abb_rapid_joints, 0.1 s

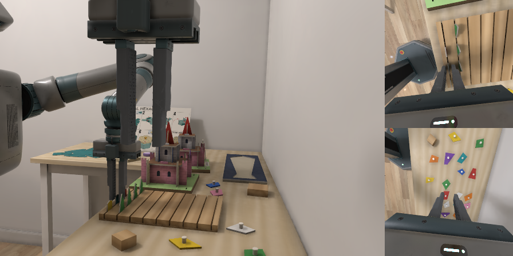R joints 140 57 -125 91 -65 98 -46, 561 -458 288, 0 0 -100, 96 -27 0, 30. L joints 111 15 -113 124 97 -65 0, 437 16 41, 0 0 -100, 97 -23 0, 18. Torso joints 590. Base. Camera 600 -832 340, 6 99 -11, 100 -6 3
T_ROB_R: MoveAbsJ [139.5,57.1,-124.8,91.3,-65.4,98.3,-46.4], vmax, fine, tool0;
T_ROB_R: g_MoveTo 30.1;
T_ROB_L: MoveAbsJ [110.5,15.3,-113.3,124.0,97.3,-64.9,0.0], vmax, fine, tool0;
T_ROB_L: g_MoveTo 17.7;
Set_torso [589.9];
Set_base [0.0,0.0,0.0];

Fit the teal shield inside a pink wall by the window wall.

T_ROB_L: MoveAbsJ [110.6,15.2,-113.2,124.0,97.4,-65.0,0.0], vmax, fine, tool0;
T_ROB_L: g_MoveTo 0.0;
Set_base [0.0,-0.1,0.0];
